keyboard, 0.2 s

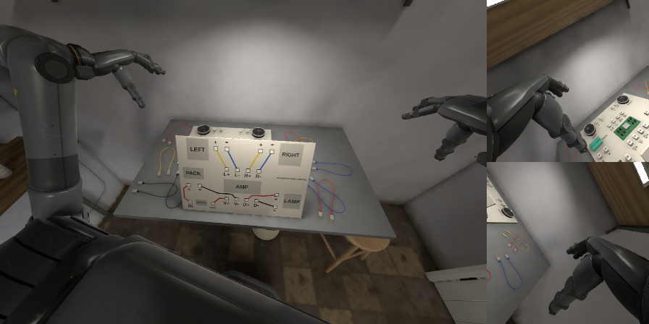R 445 258 307, 26 89 37, -20 -32 93, 96, tips 17 -13 122, 29 106 123, 6 107 125, -18 107 121. L -272 220 472, 30 89 34, -31 43 -85, 96, tips 17 13 122, 29 -106 123, 6 -107 125, -18 -107 121. Base. Head 20 50. Camera 1451, 0 77 64, 100 0 0

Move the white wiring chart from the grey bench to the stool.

R> a7 f13 s13 k3 e6 j13
